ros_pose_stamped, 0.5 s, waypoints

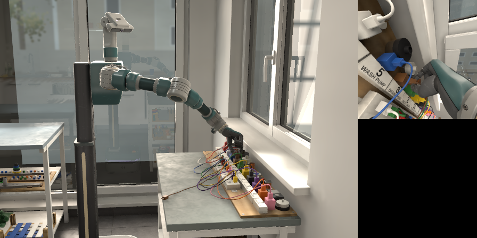R 692 -215 886, 1 -62 -79, 100 1 1, 4, tips 18 33 124, 15 60 126, 6 45 63, -10 43 57, -22 41 51. Base. Camera 183 -1980 1434, 11 97 -20, 99 -12 1
pose: {position: {x: 0.6916, y: -0.2155, z: 0.8855}, orientation: {x: 0.667, y: 0.670, z: -0.227, w: 0.234}}
gripper: {position: 0.0041}
thumb: {thumb_x: 0.0178, thumb_y: 0.0334, thumb_z: 0.1242}
index: {index_x: 0.0155, index_y: 0.0602, index_z: 0.1257}
middle: {middle_x: 0.0064, middle_y: 0.0447, middle_z: 0.0632}
ring: {ring_x: -0.0098, ring_y: 0.0426, ring_z: 0.0566}
little: {little_x: -0.0221, little_y: 0.0415, little_z: 0.0513}
base: {forward: 0.0000, left: 0.0000, turn_left: 0.000}

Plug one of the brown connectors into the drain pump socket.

pose: {position: {x: 0.6907, y: -0.2118, z: 0.8817}, orientation: {x: 0.687, y: 0.693, z: -0.148, w: 0.159}}
gripper: {position: 0.0000}
thumb: {thumb_x: 0.0193, thumb_y: 0.0488, thumb_z: 0.1192}
index: {index_x: 0.0185, index_y: 0.0437, index_z: 0.1196}
middle: {middle_x: 0.0063, middle_y: 0.0447, middle_z: 0.0629}
ring: {ring_x: -0.0099, ring_y: 0.0427, ring_z: 0.0563}
little: {little_x: -0.0218, little_y: 0.0415, little_z: 0.0510}
base: {forward: -0.0001, left: -0.0001, turn_left: 0.000}
